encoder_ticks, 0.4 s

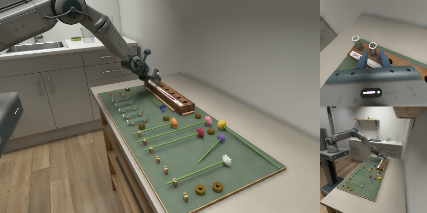R joints -14 64 17 77 -17 -12 -6, 764 359 905, 65 49 -58, 61 -79 2, 36. Torso joints 589. Base. Camera 440 -679 1273, 28 85 -44, 95 -33 -2
1889,2781,2238,2920,1855,1906,1980,36,589,0,0,2048

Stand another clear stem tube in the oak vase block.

1917,2671,2243,3063,1684,1941,1859,36,589,0,0,2048
